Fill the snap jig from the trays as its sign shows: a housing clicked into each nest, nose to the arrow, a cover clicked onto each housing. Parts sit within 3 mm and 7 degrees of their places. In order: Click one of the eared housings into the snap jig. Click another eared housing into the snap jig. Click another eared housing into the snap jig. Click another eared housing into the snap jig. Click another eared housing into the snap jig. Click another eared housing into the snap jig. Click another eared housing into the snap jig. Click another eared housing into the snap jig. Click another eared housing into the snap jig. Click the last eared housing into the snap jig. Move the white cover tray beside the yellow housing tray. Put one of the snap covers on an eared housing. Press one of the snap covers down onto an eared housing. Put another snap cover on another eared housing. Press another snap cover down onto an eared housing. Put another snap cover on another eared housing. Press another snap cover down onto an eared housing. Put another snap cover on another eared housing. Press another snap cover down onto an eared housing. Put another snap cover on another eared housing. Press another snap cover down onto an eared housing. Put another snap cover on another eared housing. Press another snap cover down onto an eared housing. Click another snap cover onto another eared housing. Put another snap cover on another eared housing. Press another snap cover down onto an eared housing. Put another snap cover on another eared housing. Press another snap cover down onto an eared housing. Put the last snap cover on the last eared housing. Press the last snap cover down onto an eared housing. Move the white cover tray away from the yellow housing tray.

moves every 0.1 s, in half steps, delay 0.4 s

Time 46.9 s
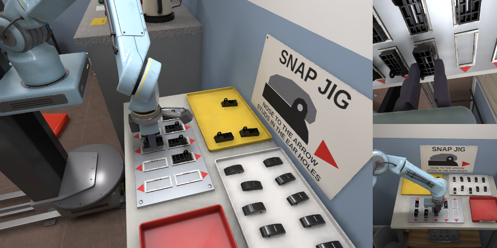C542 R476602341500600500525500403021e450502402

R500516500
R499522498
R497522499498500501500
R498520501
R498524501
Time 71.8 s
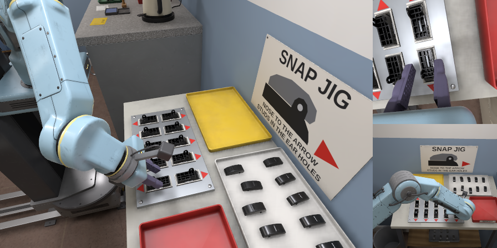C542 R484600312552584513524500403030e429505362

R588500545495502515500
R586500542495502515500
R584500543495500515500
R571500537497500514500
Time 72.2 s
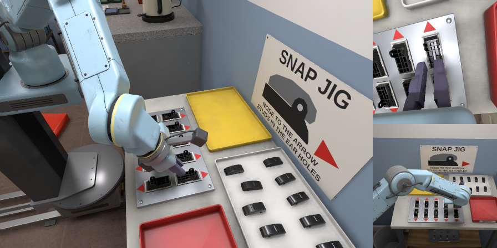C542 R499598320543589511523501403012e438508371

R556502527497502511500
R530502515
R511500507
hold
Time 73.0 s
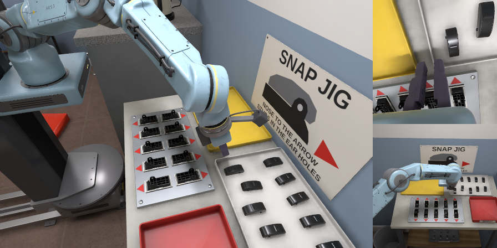C542 R523598332529595506522500402012e453524384

R498500497
hold
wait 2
R505514501
R509528504
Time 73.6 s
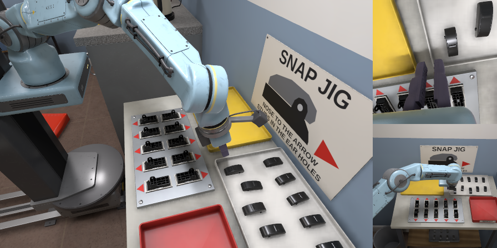C542 R523598332530595506522500402012e453524384

R512538504
R512538504
R508530502
R505518501500500500488
R503506505
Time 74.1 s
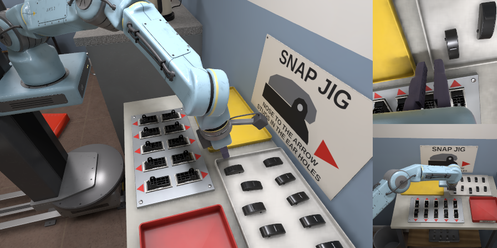C542 R524601332529595506522500402012e453527383

R500504507
R499502505
hold
hold
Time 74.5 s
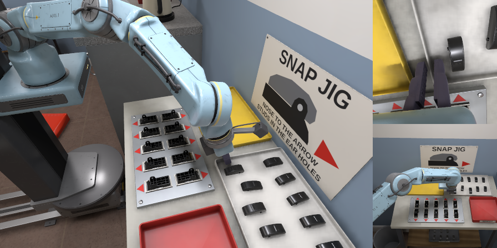C542 R525607333529595506522500402012e454532382

hold
hold
R499486503
R499468503
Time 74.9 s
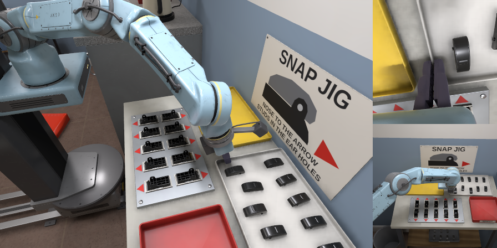C542 R525608333530595506522499402002e454531383

R500456504
R498458508
R494468525
R490478541
R485490560
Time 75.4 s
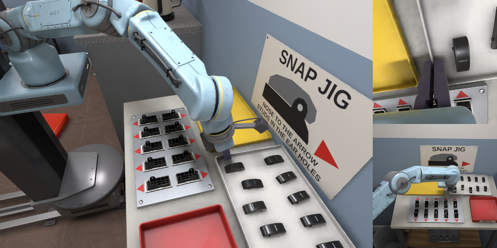C542 R525604334529595507522501402002e454530384

R479496573
R478498583
R478498583
R478498583
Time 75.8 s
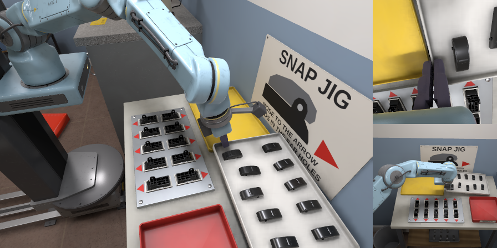C542 R523598341529595507522501402002e454521389

R478498583
R478498583
R479498585497502499500
R480498584
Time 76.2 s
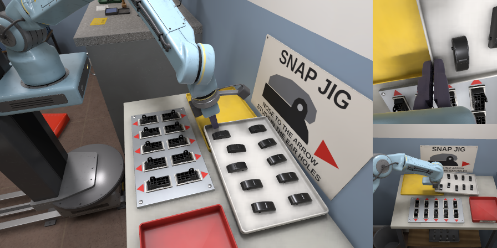C542 R519598358529595507522500402003e453509402

R483498585499504498500
R483498585499506498500
R483500585499506498500
R485498584497506499500
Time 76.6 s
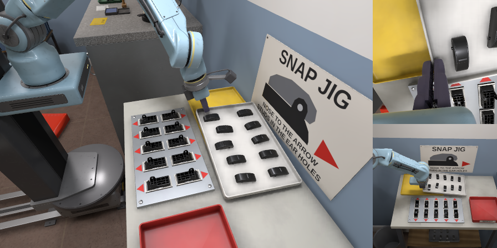C542 R514598377529595506521500402003e451500415

R485498584497506499500
R487500575497506499500
R489504560499506498500
R492512537
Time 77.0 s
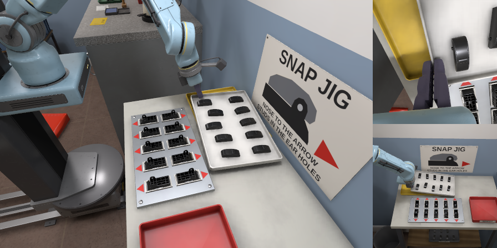C542 R510598395530595505517500401003e448494427

R496518521
R500524507
R500524504
R498514501
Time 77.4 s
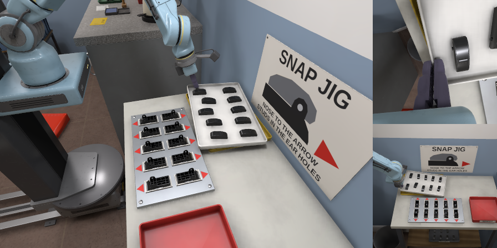C542 R507598410530595503512500401002e445491439

R498504501501500502500
R500502500
hold
R500502500501500502520
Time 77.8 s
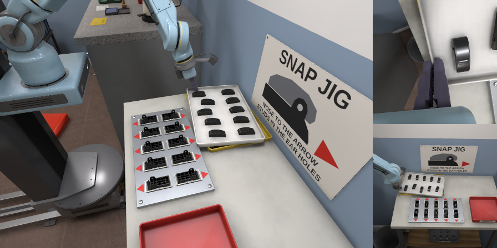C542 R507603412531595503512499401002e446493440

hold
hold
hold
R500498500
R500488496
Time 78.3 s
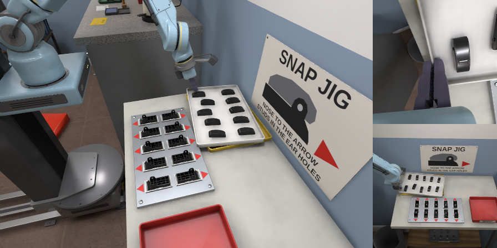C542 R507603411531595503512499401005e446493439

R502476492499500503500
R504472484499500510500
R504474476498500520500
R506480466497500530500
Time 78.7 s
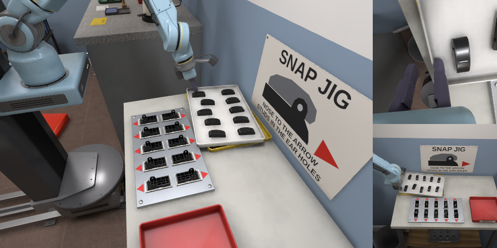C542 R507603411530595503512500401026e446493439

R507484461496500533500
R505488462495500531500
R502490468497502525500
R501496483
